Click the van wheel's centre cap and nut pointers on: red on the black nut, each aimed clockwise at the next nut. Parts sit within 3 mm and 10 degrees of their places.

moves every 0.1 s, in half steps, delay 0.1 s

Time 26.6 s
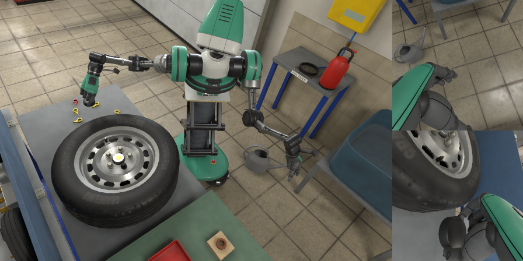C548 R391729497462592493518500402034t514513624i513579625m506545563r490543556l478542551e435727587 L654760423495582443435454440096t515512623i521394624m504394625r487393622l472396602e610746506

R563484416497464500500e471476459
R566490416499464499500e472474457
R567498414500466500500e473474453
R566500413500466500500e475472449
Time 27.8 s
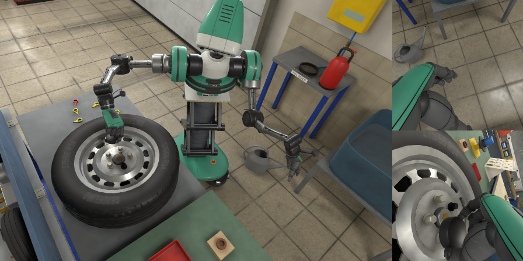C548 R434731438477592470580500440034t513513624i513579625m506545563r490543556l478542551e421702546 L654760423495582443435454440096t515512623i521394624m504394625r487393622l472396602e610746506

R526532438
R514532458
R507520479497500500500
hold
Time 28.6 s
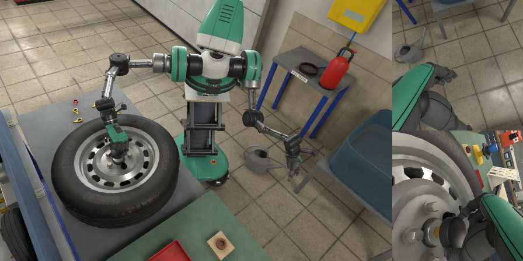C548 R438738428479592467583499444034t513513624i513579625m506545563r490543556l478542551e423696538 L654760423495582443435454440096t515512623i521394624m504394625r487393622l472396602e610746506

R499530501506500497500
R499530501
R499524501
R500516500
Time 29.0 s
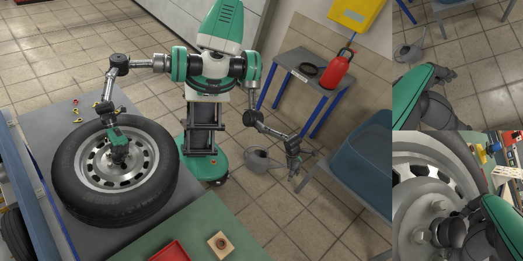C548 R438743428480593470583500444034t513513624i513579625m506545563r490543556l478542551e423696537 L654760423495582443435454440096t515512623i521394624m504394625r487393622l472396602e610746506

R501512501
R501512501
R500512500
R500510500
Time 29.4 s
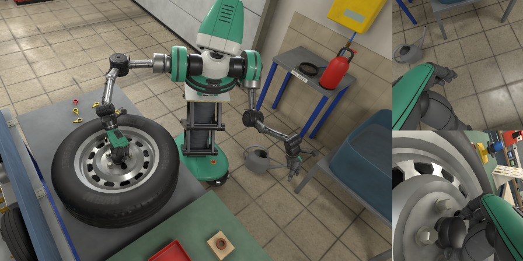C548 R438746428480593470583500444034t513513624i513579625m506545563r490543556l478542551e423697537 L654760423495582443435454440096t515512623i521394624m504394625r487393622l472396602e610746506

R500510500
R500508500
R499508501
hold
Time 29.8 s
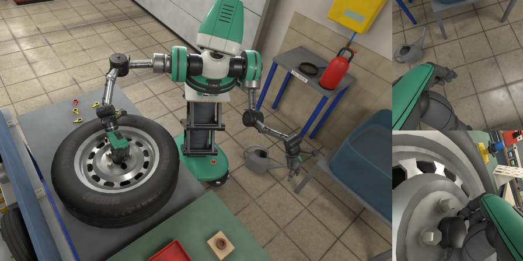C548 R438748428480593470583500444034t513513624i513579625m506545563r490543556l478542551e423697537 L654760423495582443435454440096t515512623i521394624m504394625r487393622l472396602e610746506

hold
hold
R499510499
R499516499
R499522501
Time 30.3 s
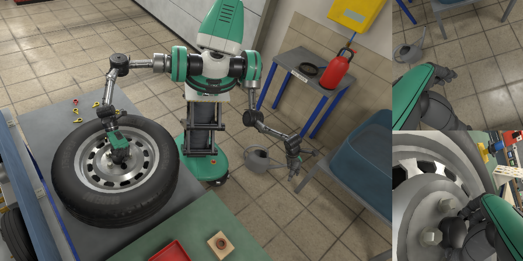C548 R438748428480593469583500444034t512513624i513579625m506545563r490543556l478542551e423697537 L654760423495582443435454440096t515512623i521394624m504394625r487393622l472396602e610746506

R497526500t506538490
hold
R497522500
R497514500
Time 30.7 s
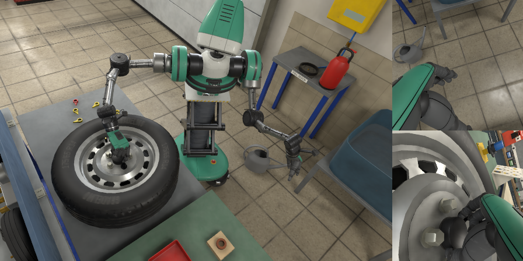C548 R438749428480593468583499444034t511513624i513578625m506545563r490543556l478542551e423697537 L654760424495582443435454440096t515512623i521394624m504394625r487393622l472396602e610746506

R496504499
R497498500
R497494500
hold
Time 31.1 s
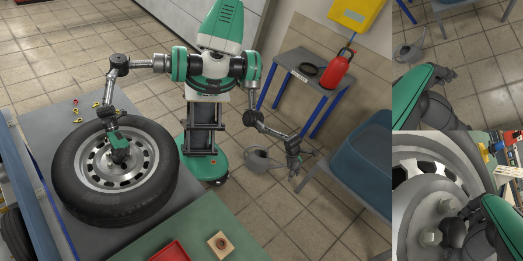C548 R438748428480593470583500444034t513513624i514578625m506545563r490543556l478542551e423697537 L654760423495582443435454440096t515512623i521394624m504394625r487393622l472396602e610746506

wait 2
Rt502520497i503480496
R499498501t500499500i500499500
Ri500501500
R500494500t500498500i500501500
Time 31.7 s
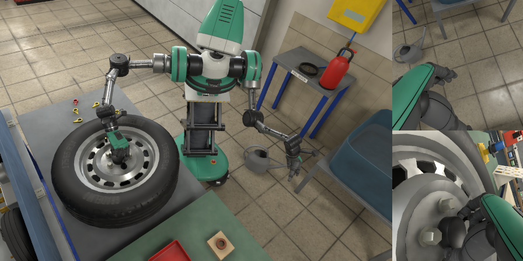C548 R438748428480593470583500445035t513512624i515580625m506545563r490543556l478542551e423697537 L654760423495582443435454440096t515512623i521394624m504394625r487393622l472396602e610746506

R500482500t500498500i500501500
R497468503t500498500i500501500
R490452515t501493500i500506500m500499504r500498503l500499503
R479442530500502500500i500505500m500499506r500497504
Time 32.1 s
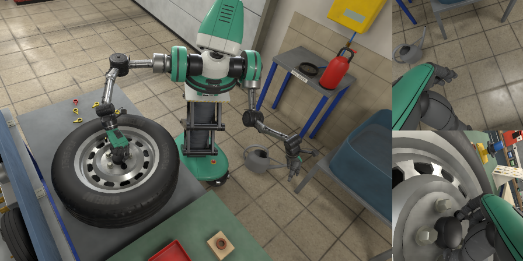C548 R438745428480593470583500444038t514510624i514582625m506545563r490543556l478542551e423697537 L654760423495582443435454440096t515512623i521394624m504394625r487393622l472396602e610746506

R461442549500508500500t501498500i500502500m500500506r500498507l501498506
R449446565500514500500t501502500m500500506l500499503
R441458575500518500500m500500505r500500504l500500503
R437470579501518501500t500502500m500499504l500500502
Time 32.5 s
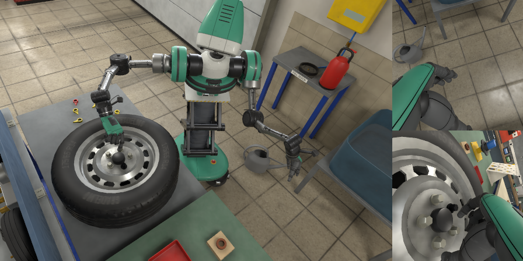C548 R430732438478593470580499440044t515506624i514586625m506544570r490540563l478540556e421702546 L654760423495582443435454440096t515512623i521394624m504394625r487393622l472396602e610746506

R436478583501518501500r500500502
R436482583501520501500m500500501r500500502
R436488583501522501500l501500501e512540552
R434492584501522501500
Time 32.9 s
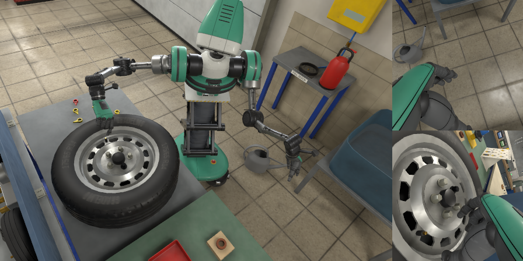C548 R414727457473593473569499428042t515507624i514586625m506543574r490540566l478540558e423716561 L654760423495582443435454440096t515512623i521394624m504394625r487393622l472396602e610746506

R434494584501522501500
R433496583501522501500l500499501
R433500583500524503500
R433504583500524503500e519524543
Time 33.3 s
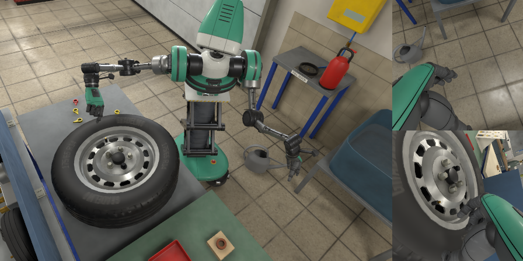C548 R402726472469592477559500419042t515507624i514586625m506544574r490540566l479540559e426722568 L654760423495582443435454440096t515512623i521394624m504394625r487393622l472396602e610746506

R434510582501524501500e518518541
R437518582501524501500e521520538
R437528579500524503500e524524536
R439536577500522503500e525524534
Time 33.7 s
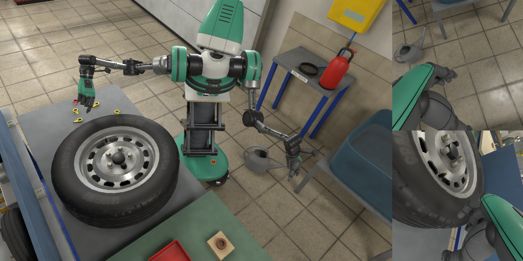C548 R387728490464592483543500410042t515507624i514586625m506544574r490540566l478539559e430727576 L654760423495582443435454440096t515512623i521394624m504394625r487393622l472396602e610746506

R441548575501522501500e527524533
R444556569501524501500e528524531
R450566563500522503500e529524530
R456574558500520503500
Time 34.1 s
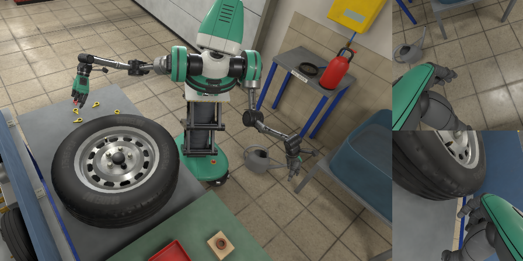C548 R374738506461591489527500404042t515507624i514586625m506544574r490540566l478539559e436733583 L654760423495582443435454440096t515512623i521394624m504394625r487393622l472396602e610746506

R460582551500520503500
R463588545500520503500
R469592539501520501500
R474594534500518500500
